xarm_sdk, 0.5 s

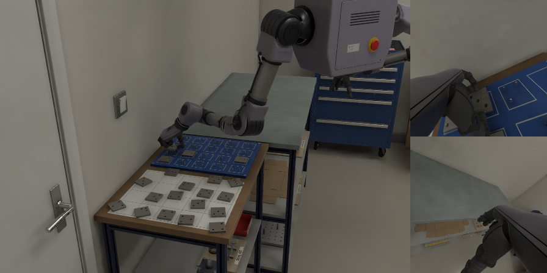R 363 -402 196, 0 0 -100, 100 0 0, 96, tips 15 -12 123, 26 105 124, 5 106 125, -16 106 122, -40 102 103. L 517 417 32, 11 -11 -99, -61 -79 2, 28, tips 15 -17 108, 24 -76 109, 5 -45 63, -12 -43 56, -28 -40 51. Base. Camera -1032 1054 809, 82 -42 -40, -47 -88 -2
right.set_servo_cartesian([362.5, -401.8, 196.1, -180.0, 0.0, 90.0])
right.set_gripper_position(850)
right.move_thumb(15.0, -12.0, 123.1)
right.move_index(25.9, 105.4, 124.4)
right.move_middle(5.0, 106.3, 125.3)
right.move_ring(-16.1, 106.2, 121.7)
right.move_little(-39.7, 102.0, 103.2)
left.set_servo_cartesian([517.1, 417.4, 32.0, 178.8, -9.0, -37.3])
left.set_gripper_position(251)
left.move_thumb(15.4, -17.1, 108.4)
left.move_index(23.5, -75.7, 109.5)
left.move_middle(5.0, -45.1, 62.6)
left.move_ring(-11.7, -42.6, 55.7)
left.move_little(-27.7, -40.0, 51.0)
base.move(0.0, 0.0, 0.0)

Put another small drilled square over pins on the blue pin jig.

right.set_servo_cartesian([362.6, -401.7, 196.1, -180.0, 0.0, 90.0])
left.set_servo_cartesian([518.1, 417.1, 20.9, 178.8, -9.0, -37.3])
left.set_gripper_position(114)
left.move_thumb(17.5, -29.5, 105.5)
left.move_index(22.5, -63.6, 105.5)
left.move_middle(5.0, -44.4, 62.7)
left.move_ring(-11.6, -42.1, 55.9)
left.move_little(-27.5, -40.1, 50.9)
